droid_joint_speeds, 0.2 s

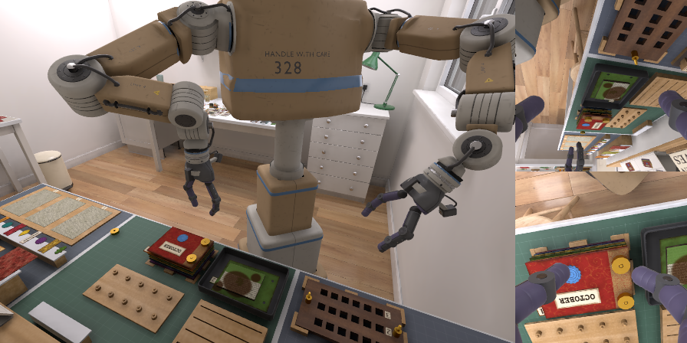R joints 49 61 -86 140 -83 -38 128, 164 -322 147, 0 0 -100, 79 62 0, 50, tips 0 -34 146, 0 33 146. L joints 88 9 -127 67 -27 37 -38, 413 35 196, -21 -53 -82, 93 -37 0, 95, tips 0 56 146, 0 -55 147. Torso joints 669. Base. Camera 735 -343 560, -84 26 -48, 29 96 1

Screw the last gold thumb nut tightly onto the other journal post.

done
